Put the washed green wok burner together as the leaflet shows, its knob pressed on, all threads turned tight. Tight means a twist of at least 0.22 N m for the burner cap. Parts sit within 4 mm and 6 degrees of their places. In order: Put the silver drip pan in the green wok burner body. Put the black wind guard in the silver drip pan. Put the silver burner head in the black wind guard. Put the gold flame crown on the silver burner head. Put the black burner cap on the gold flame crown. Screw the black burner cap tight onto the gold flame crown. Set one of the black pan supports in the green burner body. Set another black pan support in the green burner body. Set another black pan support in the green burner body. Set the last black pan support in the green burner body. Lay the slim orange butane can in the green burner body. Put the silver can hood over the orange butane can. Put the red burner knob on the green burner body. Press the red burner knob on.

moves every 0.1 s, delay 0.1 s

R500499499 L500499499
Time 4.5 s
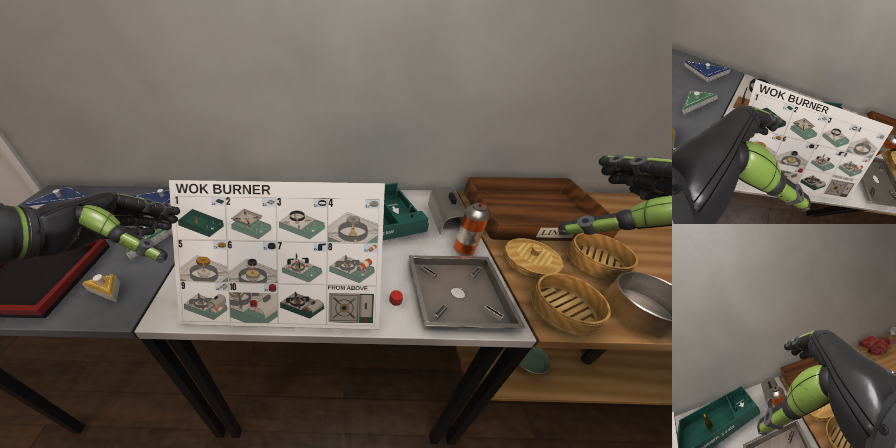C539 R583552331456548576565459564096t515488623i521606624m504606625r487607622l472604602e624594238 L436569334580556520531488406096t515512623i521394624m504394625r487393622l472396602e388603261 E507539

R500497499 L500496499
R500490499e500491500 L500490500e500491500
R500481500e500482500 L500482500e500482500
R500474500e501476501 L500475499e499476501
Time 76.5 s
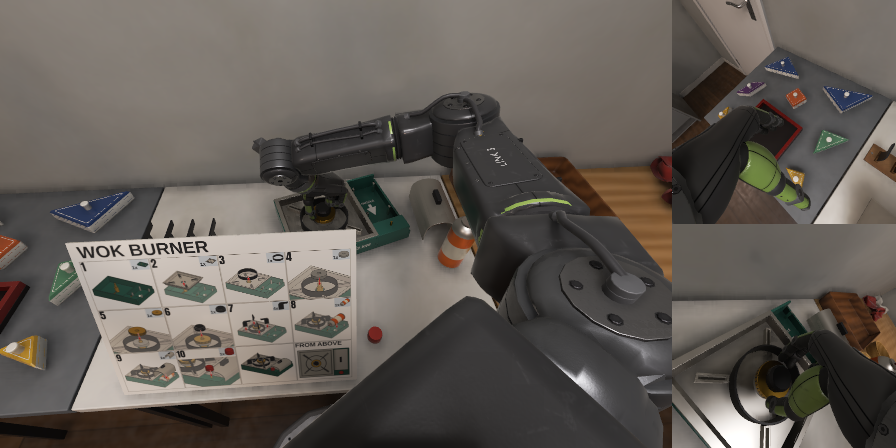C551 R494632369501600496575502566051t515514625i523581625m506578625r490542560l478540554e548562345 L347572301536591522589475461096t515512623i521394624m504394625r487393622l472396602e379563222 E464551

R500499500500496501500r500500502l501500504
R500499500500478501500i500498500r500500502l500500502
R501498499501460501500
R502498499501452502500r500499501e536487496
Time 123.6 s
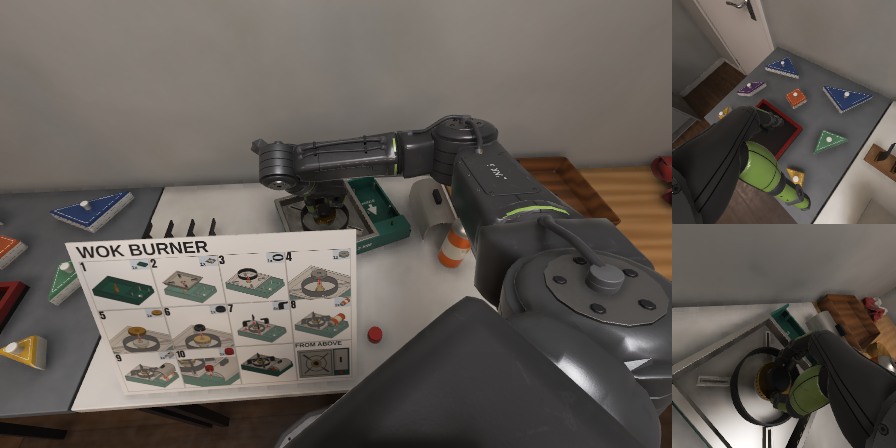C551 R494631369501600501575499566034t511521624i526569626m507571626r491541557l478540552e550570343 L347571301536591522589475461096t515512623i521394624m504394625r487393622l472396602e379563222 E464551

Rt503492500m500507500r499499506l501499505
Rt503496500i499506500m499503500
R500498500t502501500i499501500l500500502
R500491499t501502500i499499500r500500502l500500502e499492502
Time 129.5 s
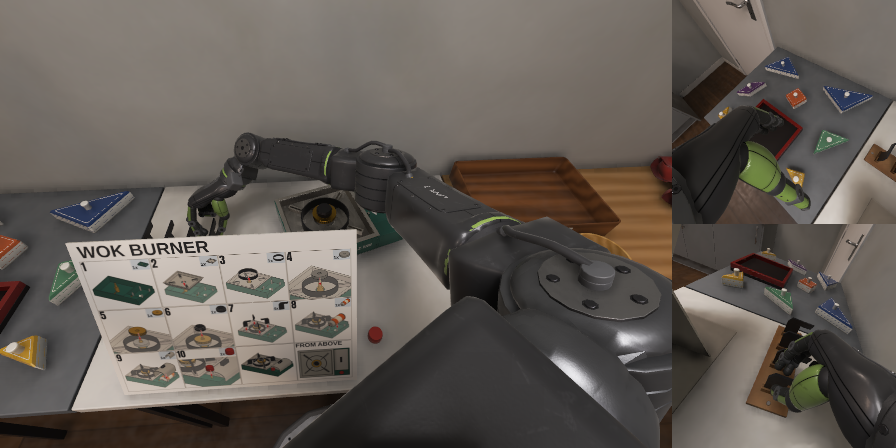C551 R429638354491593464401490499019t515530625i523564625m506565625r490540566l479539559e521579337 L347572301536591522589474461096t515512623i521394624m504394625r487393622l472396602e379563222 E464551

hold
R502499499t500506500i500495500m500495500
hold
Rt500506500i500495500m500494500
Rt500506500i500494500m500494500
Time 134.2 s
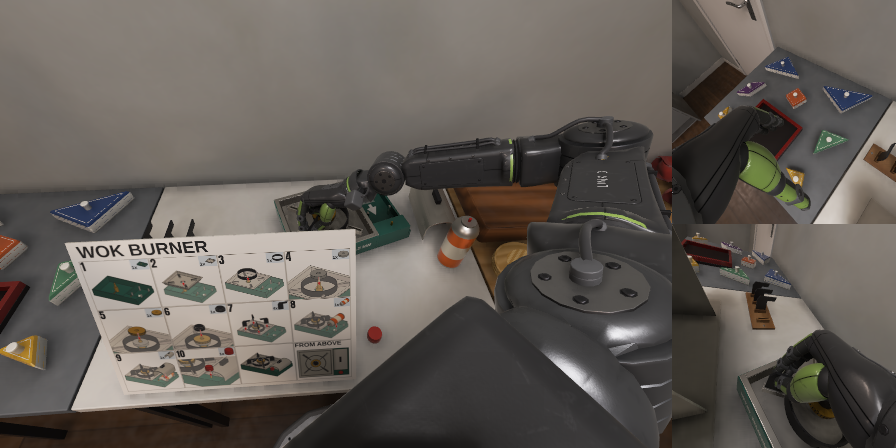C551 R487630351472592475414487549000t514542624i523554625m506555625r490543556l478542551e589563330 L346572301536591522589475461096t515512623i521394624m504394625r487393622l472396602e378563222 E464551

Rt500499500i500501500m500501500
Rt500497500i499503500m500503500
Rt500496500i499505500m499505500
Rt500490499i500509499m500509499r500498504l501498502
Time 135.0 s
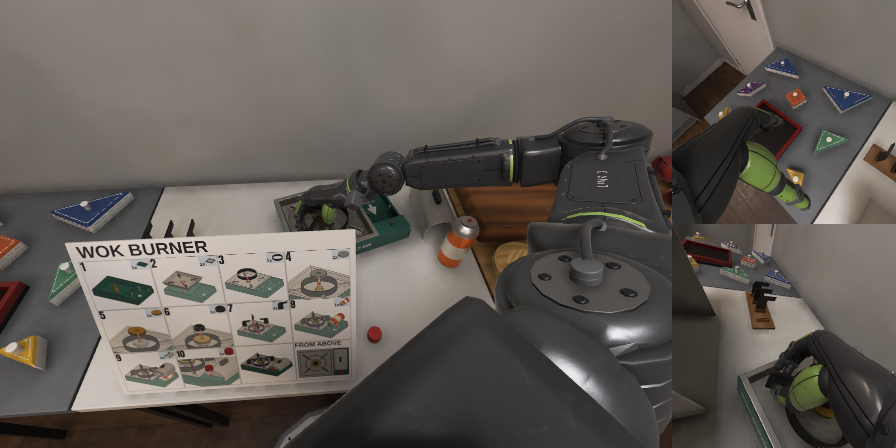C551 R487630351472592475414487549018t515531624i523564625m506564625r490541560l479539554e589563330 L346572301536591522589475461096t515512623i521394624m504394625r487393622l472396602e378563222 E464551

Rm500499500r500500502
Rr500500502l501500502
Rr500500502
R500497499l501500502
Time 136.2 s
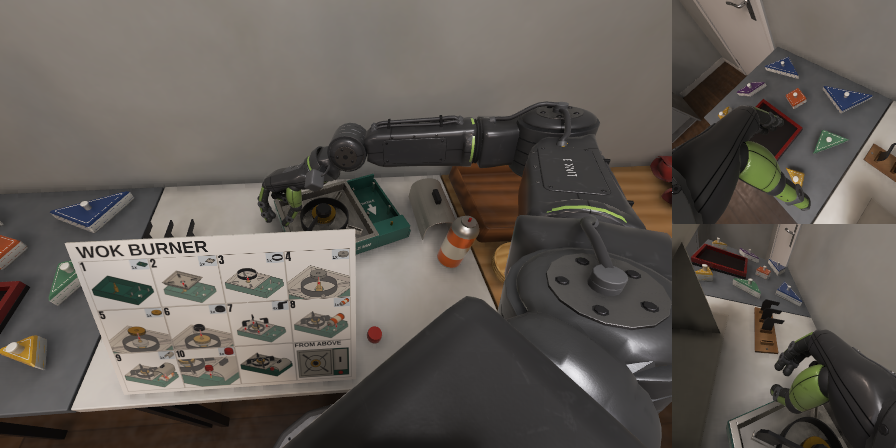C551 R468620351479595478407488534019t515530624i523564625m506564625r490541566l478539559e574563339 L346572301536591522589474461096t515512623i521394624m504394625r487393622l472396602e378563222 E464551

R449496500507491498500
R449499500506490499500
R449503501507490499500
R450506501507490499500
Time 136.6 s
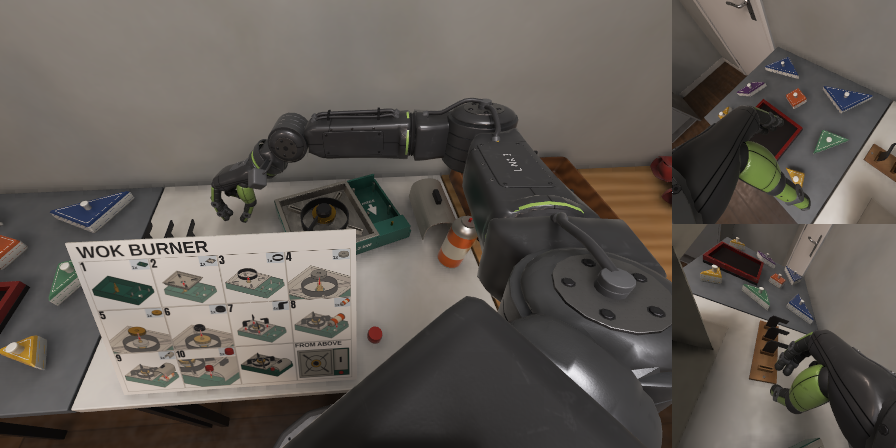C551 R446619352486598485402489519019t515530624i523564625m506564625r490541566l478539559e551565345 L347571301536591522589475461096t515512623i521394624m504394625r487393622l472396602e379563222 E464551

R451508501508490499500e444505495
R454511500508490499500e444505491
R463512500507490499500
R475511500506492500500
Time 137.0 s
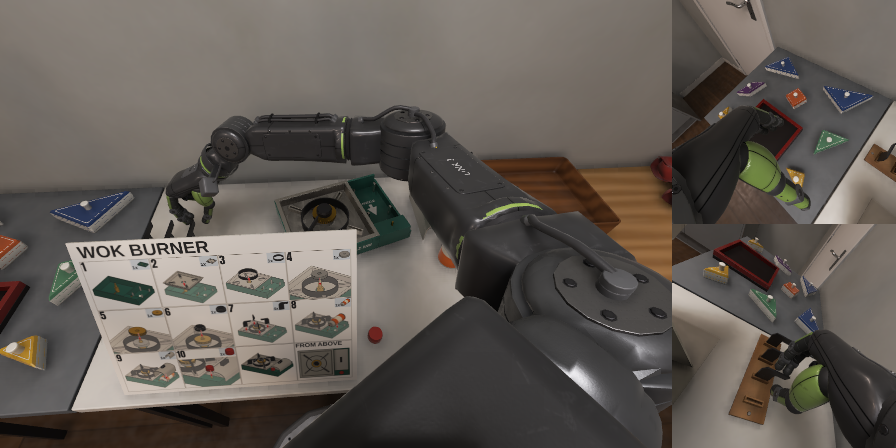C551 R424623353490599493401490502019t515530624i523564625m506564625r490541566l478539559e527567343 L347572301536591522589475461096t515512623i521394624m504394625r487393622l472396602e379563222 E464551

R489506501504496501500
R499502500
hold
R502499500
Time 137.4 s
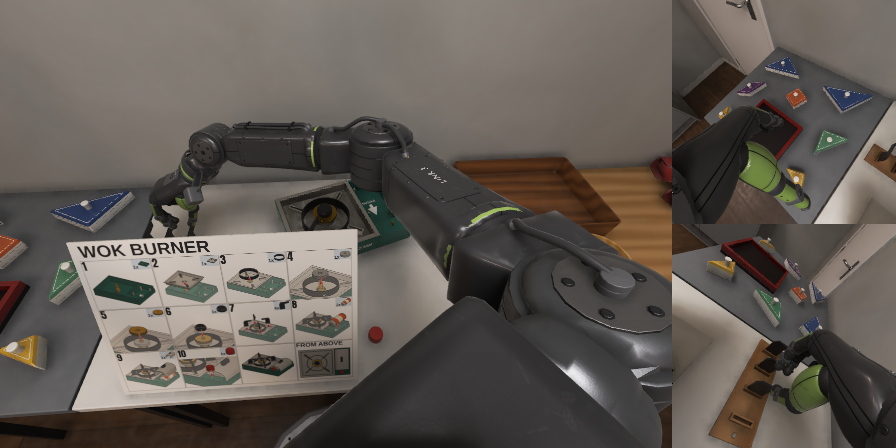C551 R417626353490600498401490494019t515530624i523564625m506564625r490541566l478539559e518569340 L347572301536591522589474461096t515512623i521394624m504394625r487393622l472396602e379563222 E464551

hold
R501500499
R501507499
R501515500500499500500
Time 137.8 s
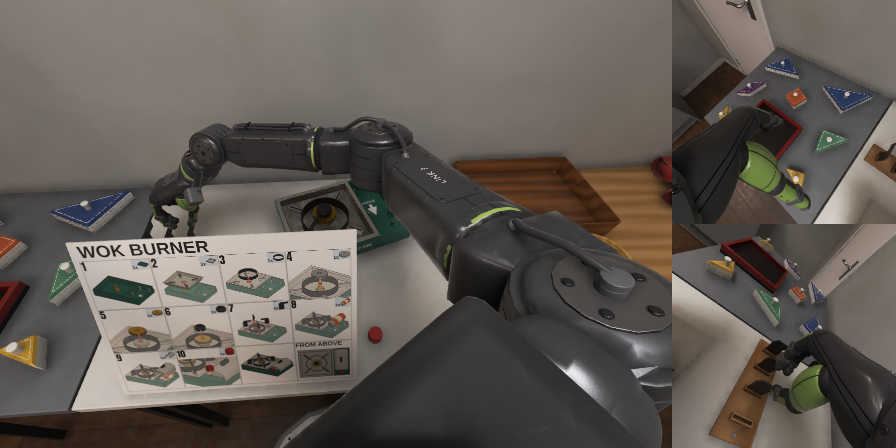C551 R417627353490599498401490494019t515530624i523564625m506564625r490541566l478539559e518570340 L347572301536591522589474461096t515512623i521394624m504394625r487393622l472396602e379563222 E464551

R500519500
R500519500499499500500
R501515500
R501512499
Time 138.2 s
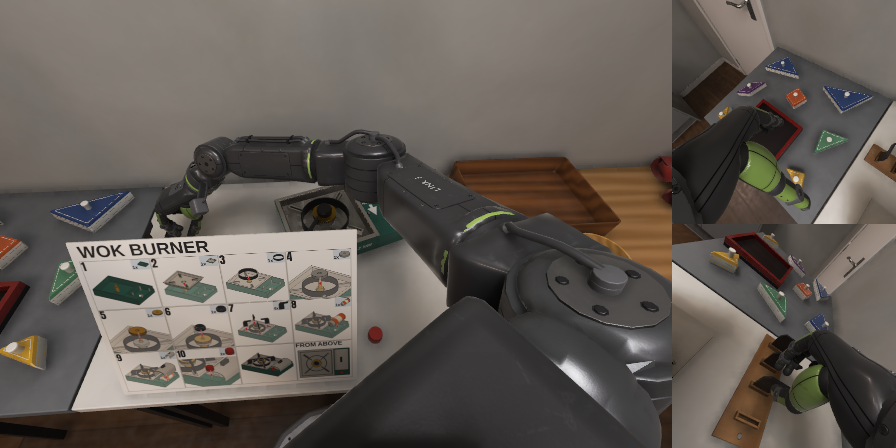C551 R416634354490600497401490493019t515530624i523564625m506564625r490541566l478539559e516574338 L347572301536591522589475461096t515512623i521394624m504394625r487393622l472396602e379563222 E464551

R501506499
hold
hold
R502498500t500504500i500496500m500495500
hold
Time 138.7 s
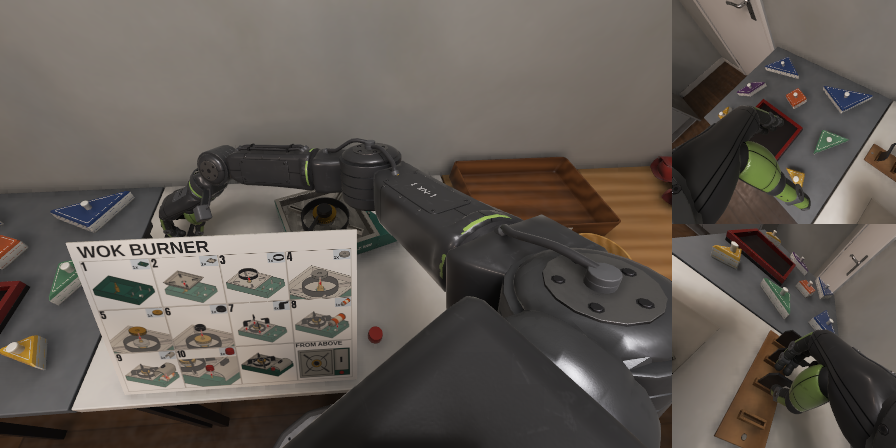C551 R416638353490599497401490493019t515530624i523564625m506564625r490541566l478539559e515577336 L347572301536591522589475461096t515512623i521394624m504394625r487393622l472396602e379563222 E464551

Rt500504500i500496500m500494499
Rt500503500i500495500m500494499
Rt500503500m500495500
Rt500503500i500495500m500496500
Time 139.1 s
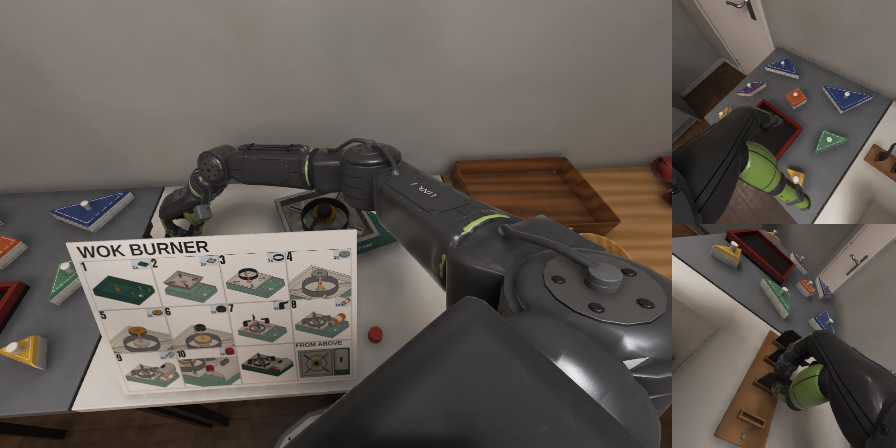C551 R416638354490599497401490493009t515534624i523559625m506557625r490541566l478539559e515576337 L347572301536591522589474461096t515512623i521394624m504394625r487393622l472396602e379563222 E464551

Rt500503500i500495500m500496500
Rt500503500i500495500m500496500
Rt500499500i500498500m500499500
Rt502518493i498492496m499493495r500500499l501500499
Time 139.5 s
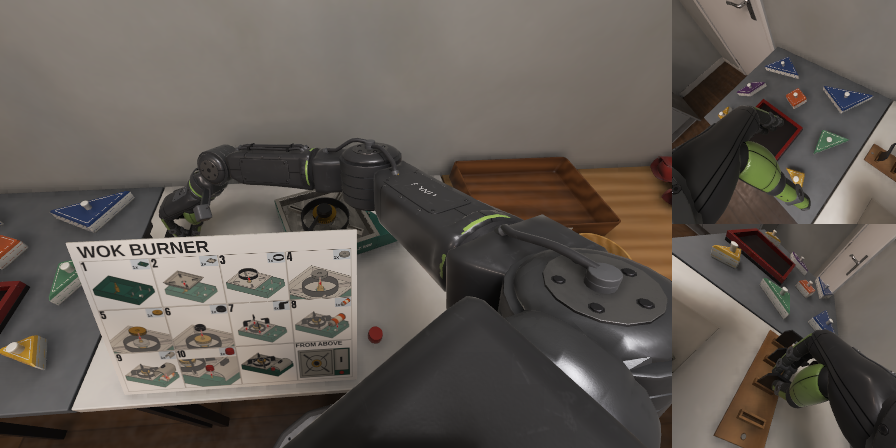C551 R416638354490599497401490493002t515536624i524553626m507553625r490541566l478539559e515576337 L347572301536591522589474461096t515512623i521394624m504394625r487393622l472396602e379563222 E464551

Rt505535482i496484492m498485490r500500497l501500497
Rt507545471i495479488m498479486
R502497499i495478488r500500497l501500497
R502487499i495477487m497478486r500500497l501501497
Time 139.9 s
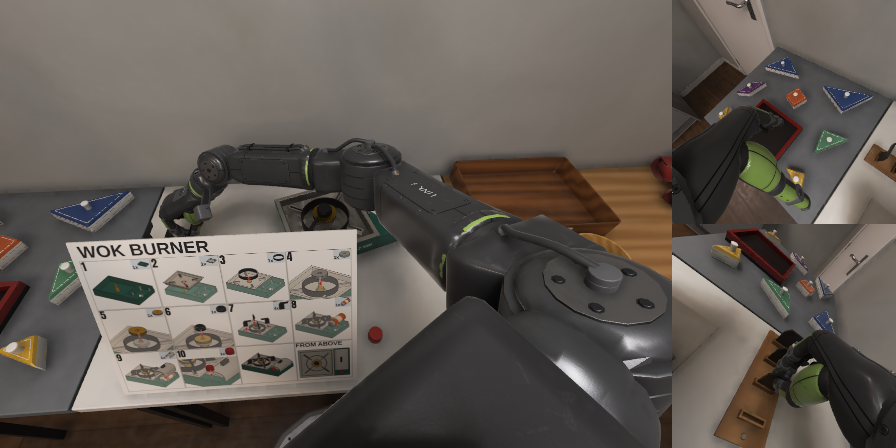C551 R416638354491600497401490493000t515539623i522552625m507552624r490541564l479539557e515576337 L347572301536591522589474461096t515512623i521394624m504394625r487393622l472396602e379563222 E464551

R502477500500502500500
R505473501500508500500r500500497l500500498e509481509
R508474501500514500500r500500497l500500498e513477511
R511476502500517501500e515476511
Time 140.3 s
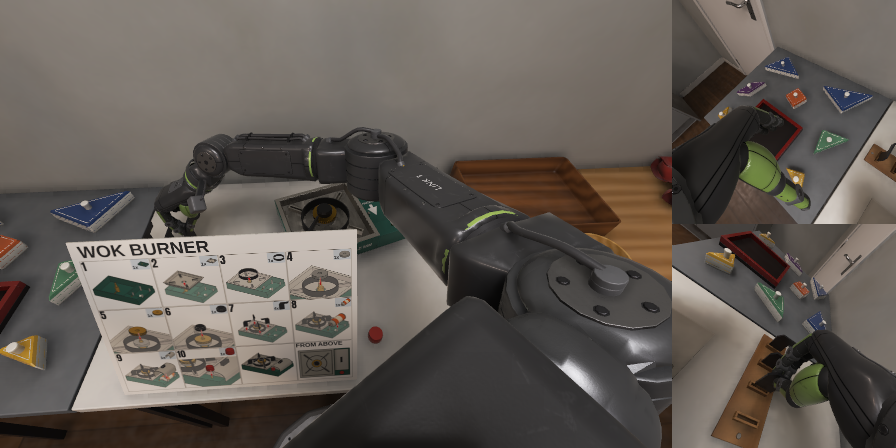C551 R417631354490600498400490498000t515540623i524552625m507552625r490540561l479540554e518572339 L347572301536591522589474461096t515512623i521394624m504394625r487393622l472396602e379563222 E464551

R513477503500518501500r500501497l500501498e515479509
R515479504499519500500
R517481505499519500500
R519483506499519500500
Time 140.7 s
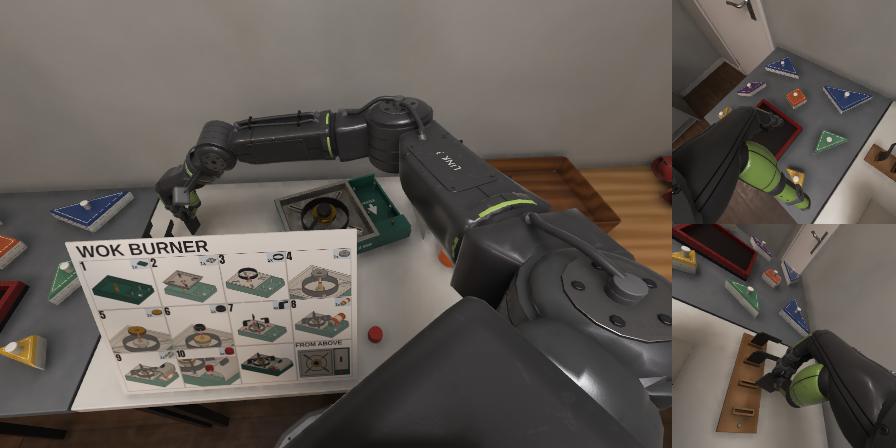C551 R422621356490599501403490524000t515540623i524552625m507552625r490541557l479540552e525562343 L347571301536591522589474461096t515512623i521394624m504394625r487393622l472396602e379563222 E464551

R521485506500519500500r499501499l500501500
R523487507500519500500
R524488508499519500500
R525489509499519500500
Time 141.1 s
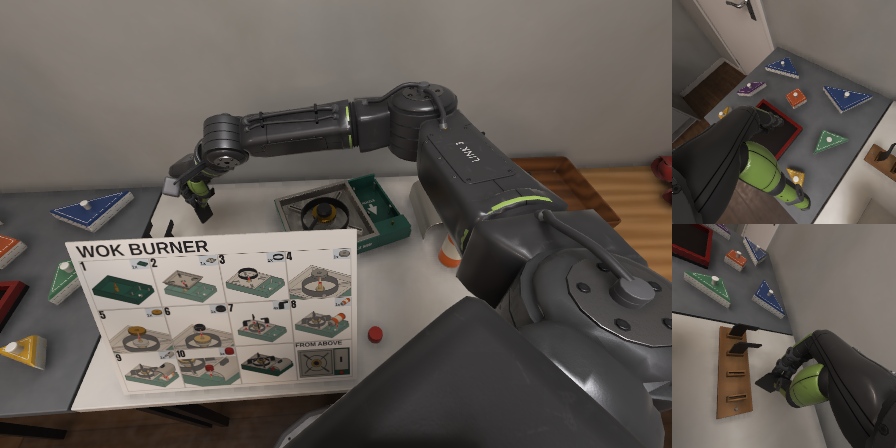C551 R430615359490599504414490550000t515540623i524552625m507552625r490542556l478541551e533559345 L347571301536591522589474461096t515512623i521394624m504394625r487393622l472396602e379563222 E464551

R525491509500518500500
R526493509500518500500
R527494509500519500500
R527496509500519500500e510498500
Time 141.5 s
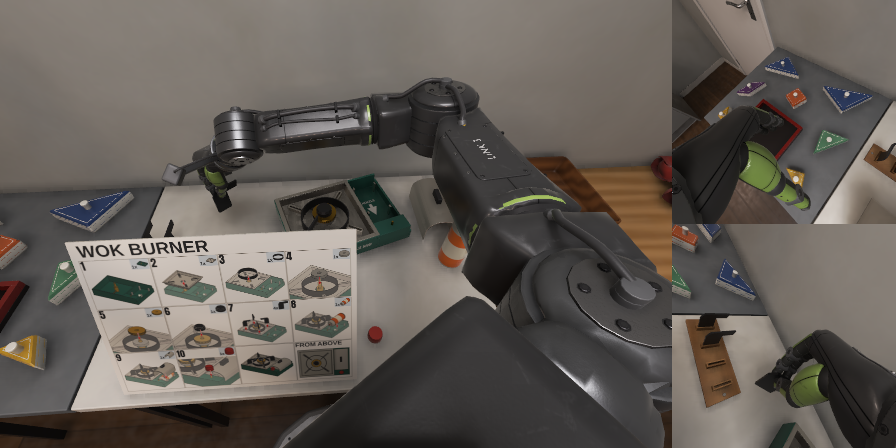C551 R441611363491599506432490572000t515540623i524552625m507552625r490542556l478541551e539558346 L347571301536591522589474461096t515512623i521394624m504394625r487393622l472396602e379563222 E464551

R526497509500518500500e508498500
R526499509500518500500e507499500
R526502509499519500500e505502500
R525501509500519500500e505501500
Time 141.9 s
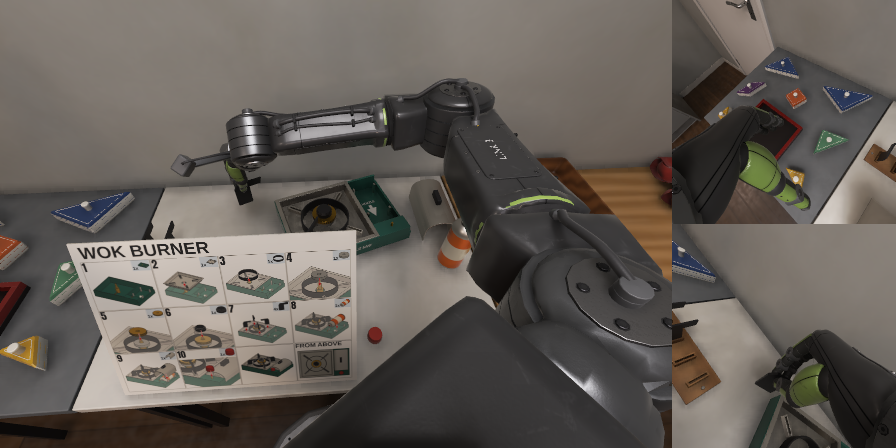C551 R452611368493599508455490588000t515540623i524552625m507552625r490542556l478541551e544558346 L347572301536591522589474461096t515512623i521394624m504394625r487393622l472396602e379564222 E464551

R525502508500518500500e505501500
R523504508500518500500
R522506508500519499500
R521507507500519499500
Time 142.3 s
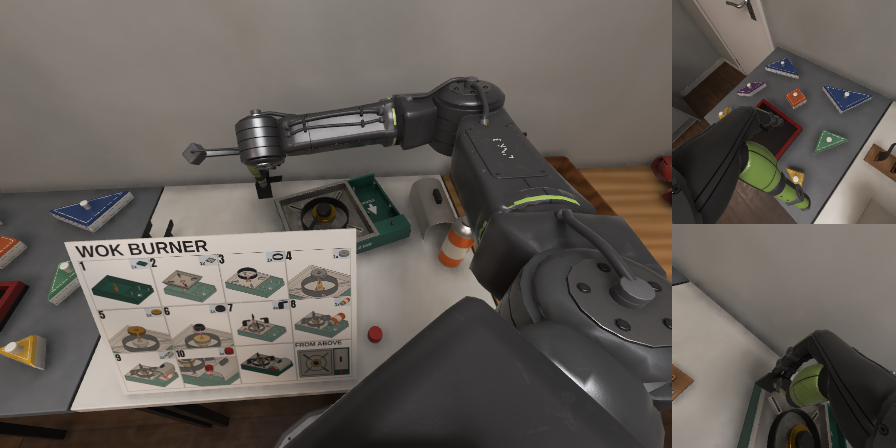C551 R462612372495599509481490598000t515540623i524552625m507552625r490542556l478541551e547558346 L347571301536591522589475461096t515512623i521394624m504394625r487393622l472396602e379563222 E464551

R519508506500518500500
R517509506500518500500
R515510505500519500500
R512512504500519500500
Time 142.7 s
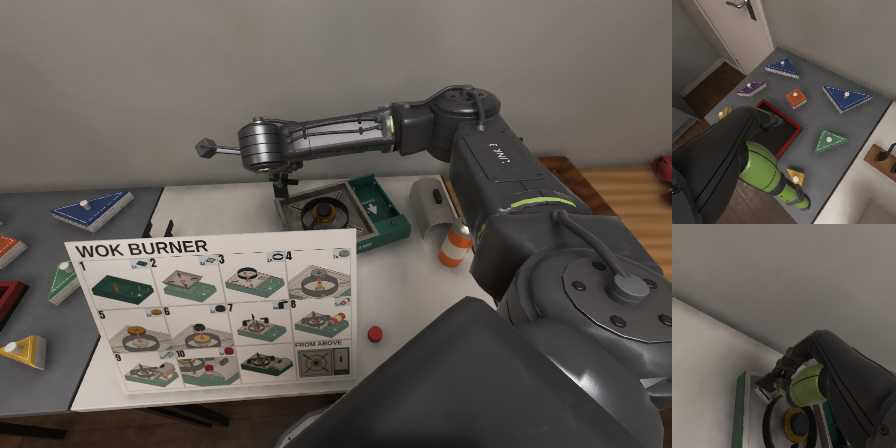C551 R471615375499599510509490599000t515540623i524552625m507552625r490542556l478541551e546561346 L347571301536591522589475461096t515512623i521394624m504394625r487393622l472396602e379563222 E464551

R509513503500517500500e487506499
R507512502500514500500
R504508501500511500500
R502504500500507500500t506542473m497477485r500501499
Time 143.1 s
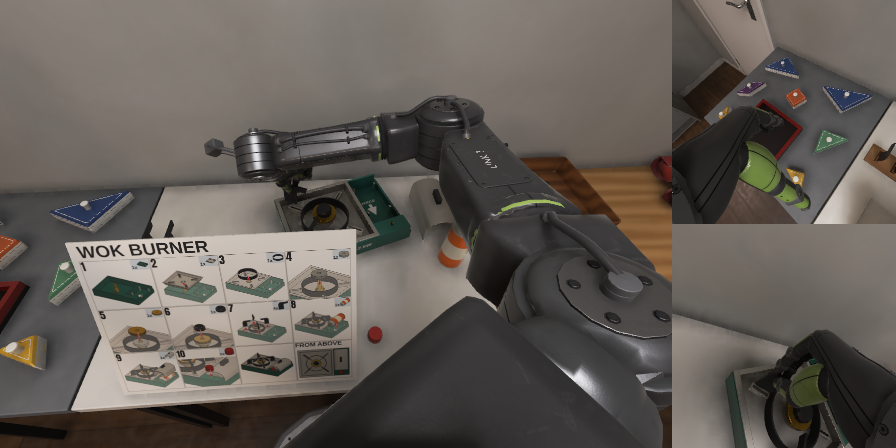C551 R475622377501599511534490593000t515540623i524552625m507552625r490542556l478541551e542564345 L347571301536591522589475461096t515512623i521394624m504394625r487393622l472396602e379563222 E464551

R501500499
hold
hold
hold
hold
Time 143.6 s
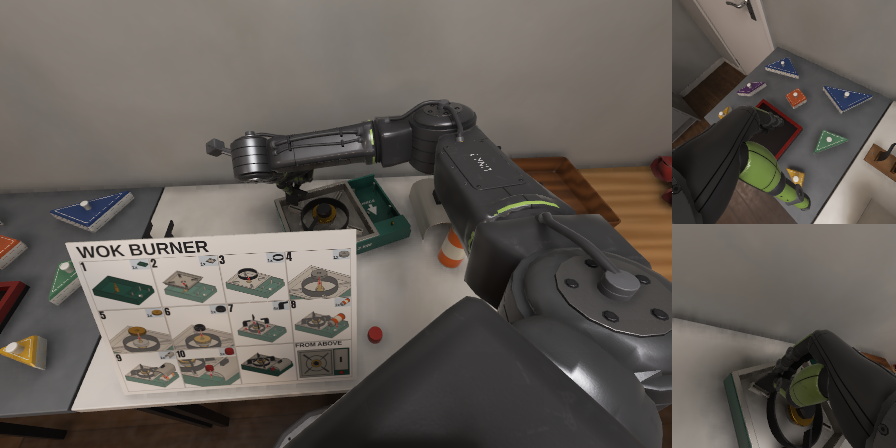C551 R475623377502599510540490591000t515540623i524552625m507552625r490543556l478541551e540565345 L347571301536591522589475461096t515512623i521394624m504394625r487393622l472396602e379563222 E464551

R501499500
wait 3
R503504499500499497500
R504509499501499495500
R503510499
R501508500501500498500
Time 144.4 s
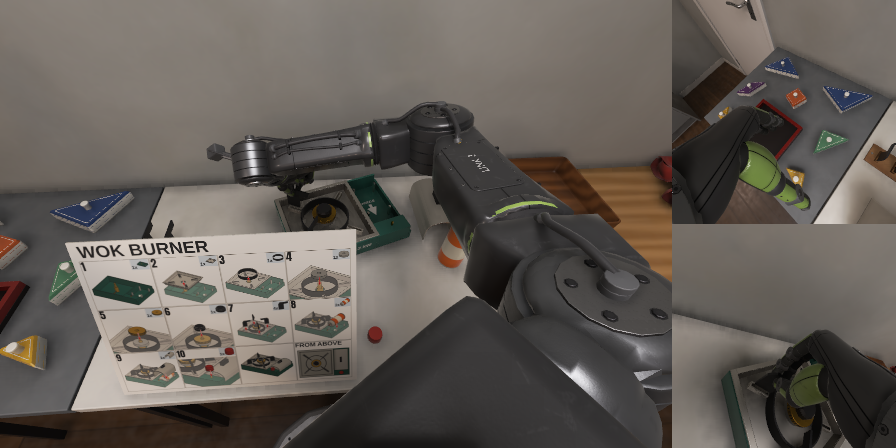C551 R476625377506599511538488591000t515540623i524552625m507552625r490543556l478541551e539566345 L347571301536591522589475461096t515512623i521394624m504394625r487393622l472396602e379563222 E464551

R501507500
R501507499500500500500
R501506499500504501500
R501505499500507500500
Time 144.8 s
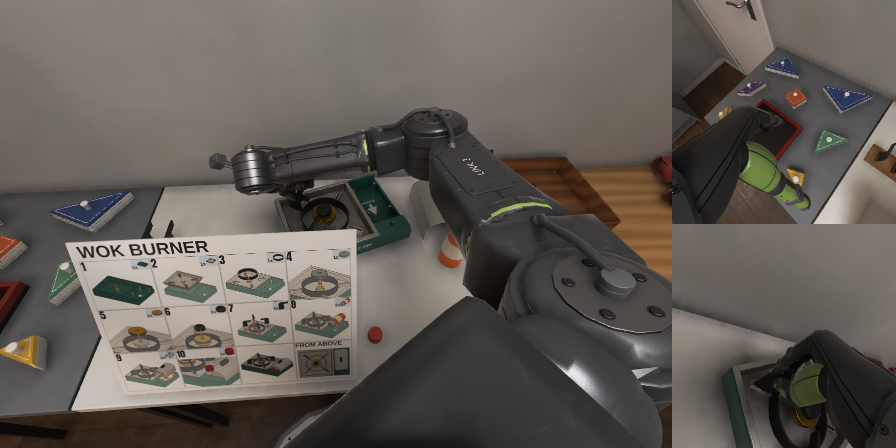C551 R476629377507599512538486591000t515540623i524552625m507552625r490543556l478541551e539568344 L347572301536591522589475461096t515512623i521394624m504394625r487393622l472396602e379563222 E464551

R501502499500505500500
hold
hold
Rt504533483i495483492m498482489
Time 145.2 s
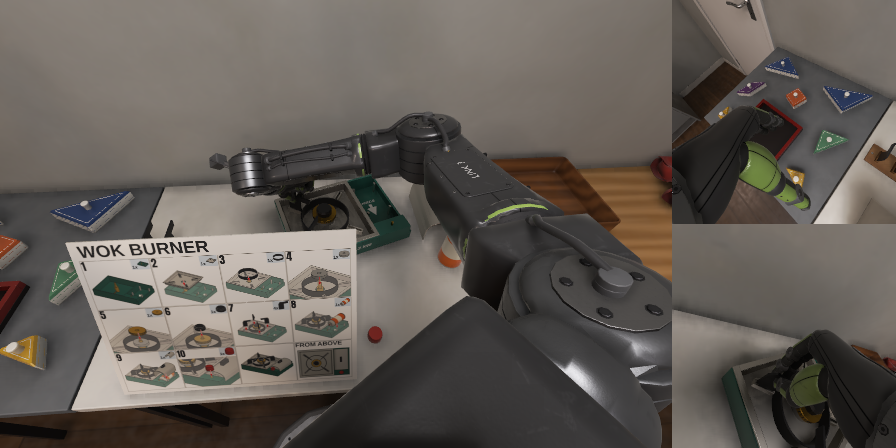C551 R476630377508599511544486589000t515540623i524552625m507552625r490543556l478541551e537569344 L347571301536591522589475461096t515512623i521394624m504394625r487393622l472396602e379563222 E464551

Rt501512496i498494498m499493497
Rt500499500i499501500m500501500
Rt500498500i499503500m500503500
Rt500496499i500505499m500505499
Rt500493500i500509500m500510500r500500503l500499502
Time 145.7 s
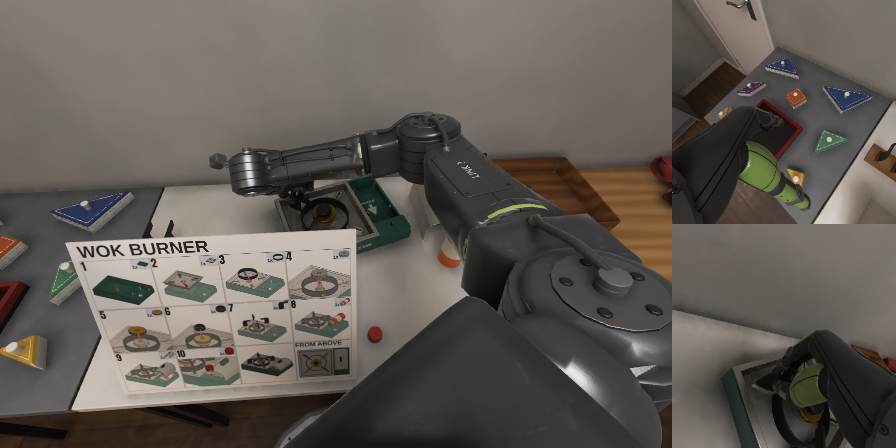C551 R476630377508599511544487589002t515537624i524554625m506554625r490543556l478541551e537569344 L347572301536591522589475461096t515512623i521394624m504394625r487393622l472396602e379563222 E464551

Rt500493500i500509500m500508500r500499504l500498505
Rt500497501i500505501m500504501r500498507l500499504
Rr500499504
R501499500r500501503l501500502
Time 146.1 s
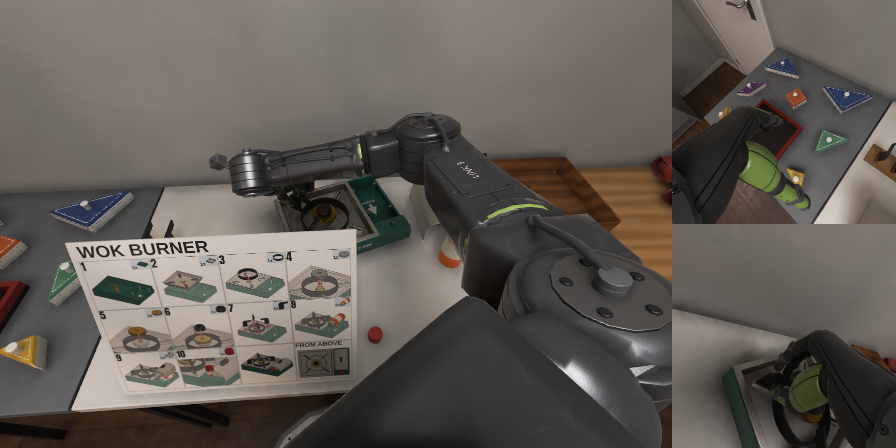C551 R476631377508599511544487589017t515530623i524563625m506563625r490541560l478540555e537569344 L347571301536591522589475461096t515512623i521394624m504394625r487393622l472396602e379563222 E464551

Rr500500502
Rr500500502
Rl500500502
Rr500500502
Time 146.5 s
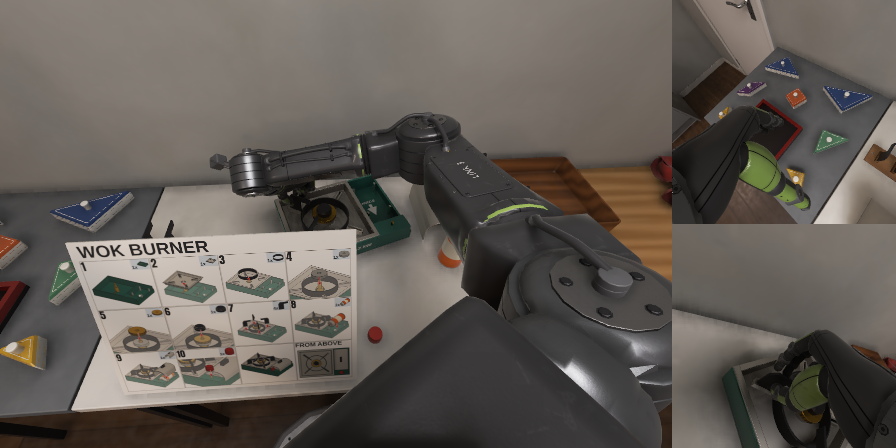C551 R476631377508599511544487589016t515531624i524562625m506562626r490541564l478540558e537569344 L347571301536591522589475461096t515512623i521394624m504394625r487393622l472396602e379563222 E464551

hold
Rr500499501l501500501
R501498499
R501493499
R501488500
R501486500
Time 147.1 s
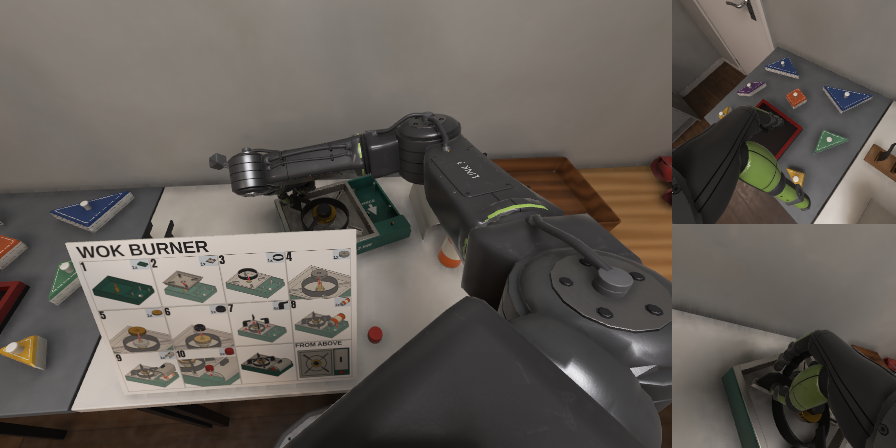C551 R476630377508599511544487589016t515531624i524562625m506562626r490540566l479540559e537569344 L347572301536591522589474461096t515512623i521394624m504394625r487393622l472396602e379563222 E464551

R501486500
R501490500e499494501
Re498495501
hold
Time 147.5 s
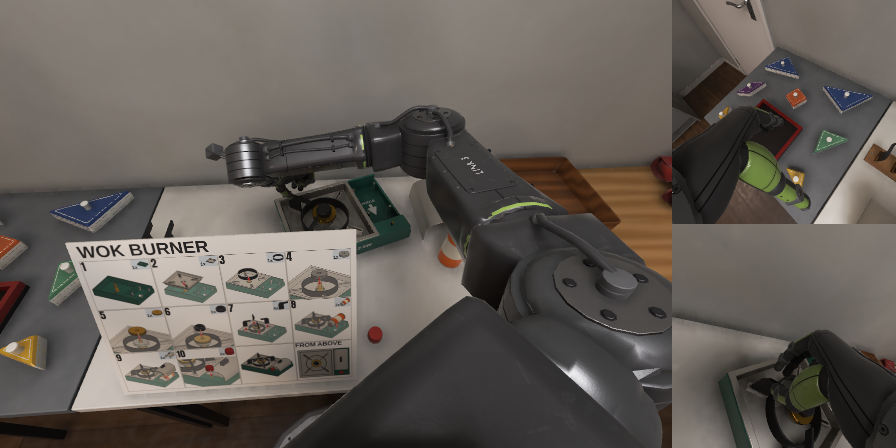C551 R476625377508599511544487589016t515531624i524562625m506562626r490540566l479540559e537567344 L347572301536591522589474461096t515512623i521394624m504394625r487393622l472396602e379563222 E464551

hold
hold
R501499499e496492501
Re494480503
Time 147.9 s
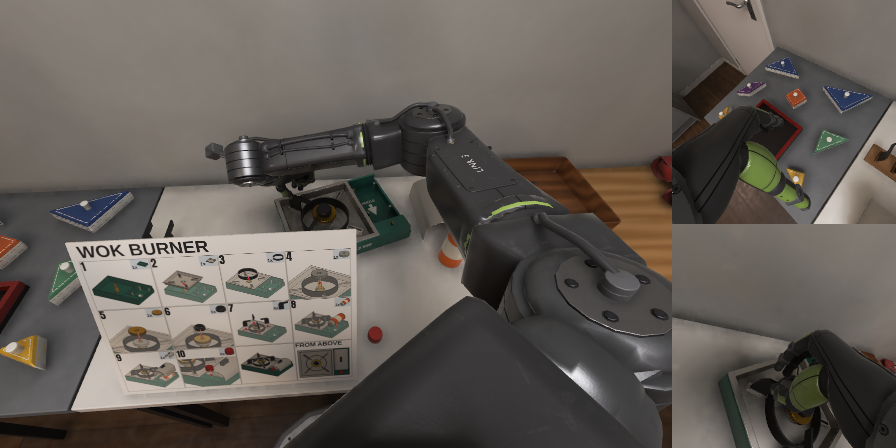C551 R476625377508599511544487589016t515531624i524562625m506562626r490540566l479540559e537566345 L347571301536591522589475461096t515512623i521394624m504394625r487393622l472396602e379563222 E464551

Re493475503
Re492478501
R501498499e491477501
Re489476500
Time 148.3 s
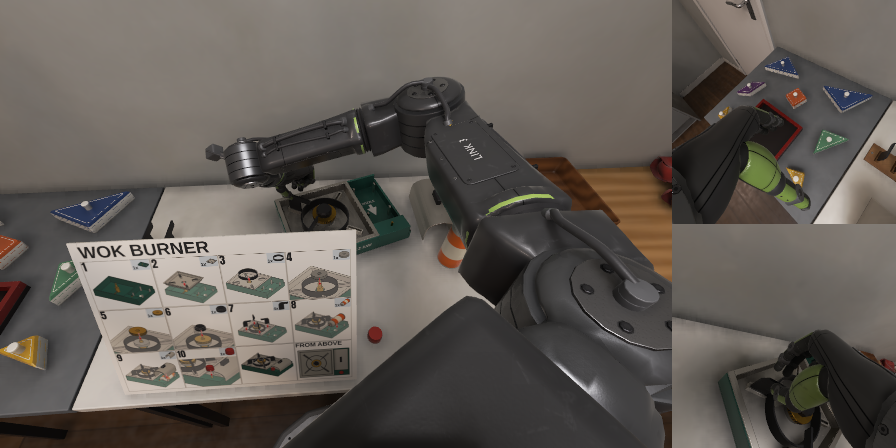C551 R476625377508599511544486589016t515531624i524562625m506562626r490540566l479540559e535558346 L347572301536591522589475461096t515512623i521394624m504394625r487393622l472396602e379564222 E464551

Re489478499 Le500500502
Re489479498
hold
hold
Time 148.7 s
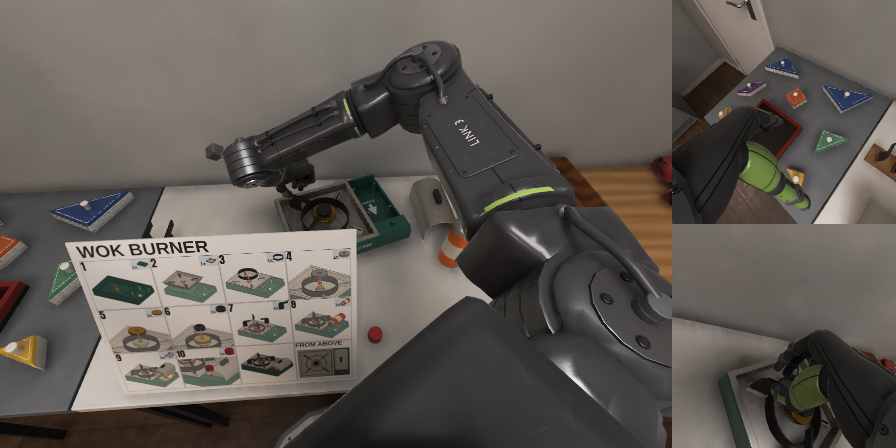C551 R476624377508599511544486589016t515531624i524562625m506562626r490540566l479540559e531546345 L347571301536591522589474461096t515512623i521394624m504394625r487393622l472396602e379563222 E464551

hold
hold
R500496499500496500500t500498501i500502500m500502500
R498492498500492500500
R495488497500488500500t500498500
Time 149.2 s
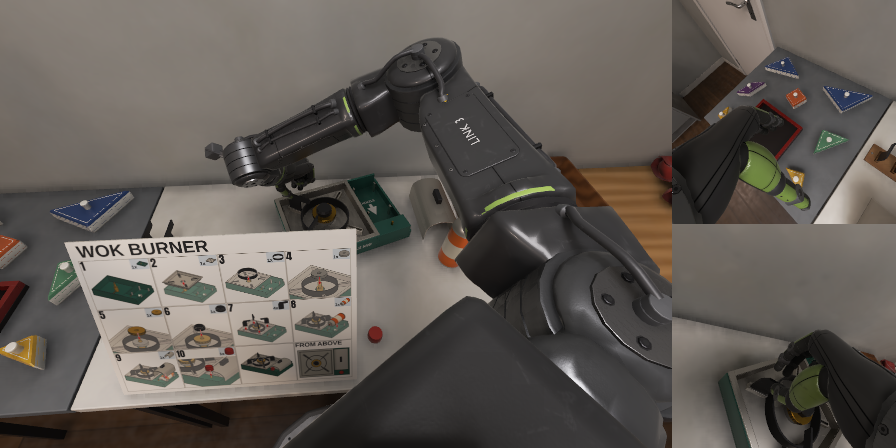C551 R476624377508599511542486590017t515531624i524563625m506563626r490540566l479540559e531546345 L347571301536591522589474461096t515512623i521394624m504394625r487393622l472396602e379563222 E464551

R492486496500484500500
R489486495499482500500
R486486494500482500500
R483487493500482501500e501490499
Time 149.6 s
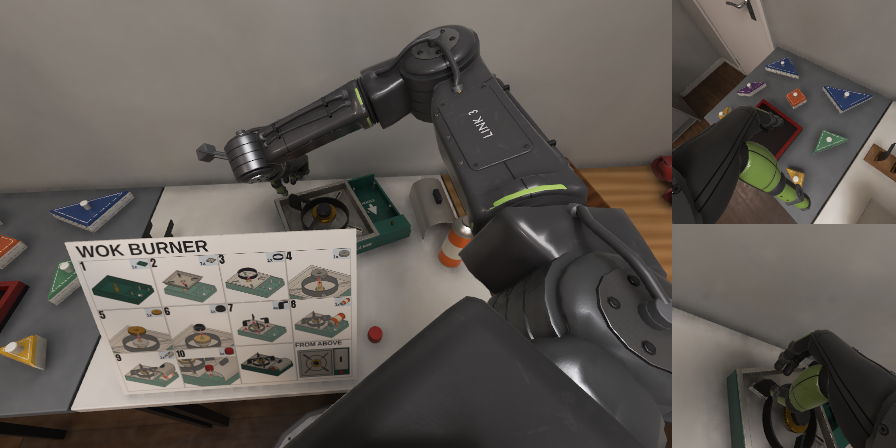C551 R472619375505599512521487597020t515529624i524564625m506564626r490540566l479540559e535542345 L347571301536591522589475461096t515512623i521394624m504394625r487393622l472396602e379563222 E464551

R480488492500481501500
R478489491500481500500
R477491491500482500500
R476492491500482500500
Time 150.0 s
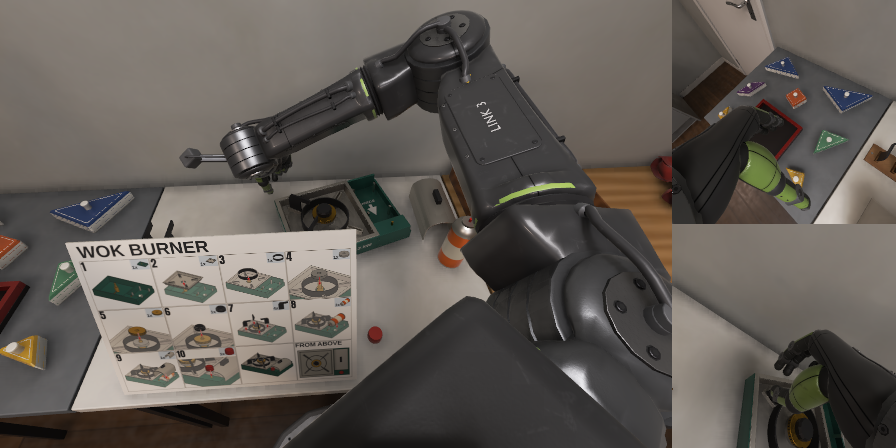C551 R463614372501599513493487599020t515529624i524564625m506564626r490540566l479540559e535539345 L347571301536591522589474461096t515512623i521394624m504394625r487393622l472396602e379563222 E464551

R475493490500482500500
R473494490499482501500e490496498
R472495489499481501500e489497498
R472496489500481500500
